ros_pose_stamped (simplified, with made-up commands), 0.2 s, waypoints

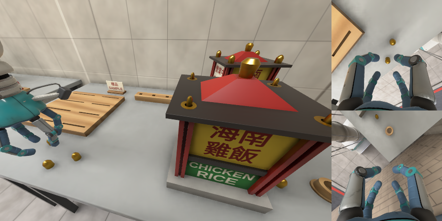R 271 -396 321, 0 0 -100, 8 -100 0, 37, tips 0 -25 123, 25 0 124, 0 25 123, -25 0 123. L 261 366 87, -1 -2 -100, 6 -100 2, 46, tips 0 30 123, 29 0 123, 0 -30 123, -30 0 123. Base. Head 15 35. Camera 162 23 308, 79 21 -57, 26 -97 0
right_pose: {position: {x: 0.2710, y: -0.3965, z: 0.3211}, orientation: {x: -0.999, y: -0.042, z: -0.001, w: 0.001}}
right_gripper: {position: 0.0366}
right_thumb: {thumb_x: 0.0000, thumb_y: -0.0250, thumb_z: 0.1234}
right_index: {index_x: 0.0254, index_y: 0.0000, index_z: 0.1235}
right_middle: {middle_x: 0.0000, middle_y: 0.0250, middle_z: 0.1234}
right_ring: {ring_x: -0.0249, ring_y: 0.0000, ring_z: 0.1231}
left_pose: {position: {x: 0.2606, y: 0.3659, z: 0.0873}, orientation: {x: 1.000, y: 0.028, z: -0.004, w: 0.009}}
left_gripper: {position: 0.0461}
left_thumb: {thumb_x: 0.0000, thumb_y: 0.0298, thumb_z: 0.1233}
left_index: {index_x: 0.0294, index_y: 0.0000, index_z: 0.1233}
left_middle: {middle_x: 0.0000, middle_y: -0.0297, middle_z: 0.1234}
left_ring: {ring_x: -0.0297, ring_y: 0.0000, ring_z: 0.1232}
base: {forward: 0.0000, left: 0.0000, turn_left: 0.000}
head: {pan: 0.261, tilt: 0.612}

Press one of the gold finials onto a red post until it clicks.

right_pose: {position: {x: 0.2713, y: -0.3966, z: 0.3210}, orientation: {x: -0.999, y: -0.042, z: -0.001, w: 0.001}}
right_gripper: {position: 0.0368}
right_thumb: {thumb_x: 0.0000, thumb_y: -0.0255, thumb_z: 0.1233}
right_index: {index_x: 0.0260, index_y: 0.0000, index_z: 0.1235}
right_middle: {middle_x: 0.0000, middle_y: 0.0247, middle_z: 0.1233}
right_ring: {ring_x: -0.0246, ring_y: 0.0000, ring_z: 0.1231}
left_pose: {position: {x: 0.2421, y: 0.3743, z: 0.0652}, orientation: {x: 1.000, y: 0.028, z: -0.004, w: 0.009}}
left_gripper: {position: 0.0459}
left_thumb: {thumb_x: 0.0000, thumb_y: 0.0293, thumb_z: 0.1233}
left_index: {index_x: 0.0295, index_y: 0.0000, index_z: 0.1232}
left_middle: {middle_x: 0.0000, middle_y: -0.0293, middle_z: 0.1233}
left_ring: {ring_x: -0.0298, ring_y: 0.0000, ring_z: 0.1232}
head: {pan: 0.260, tilt: 0.612}
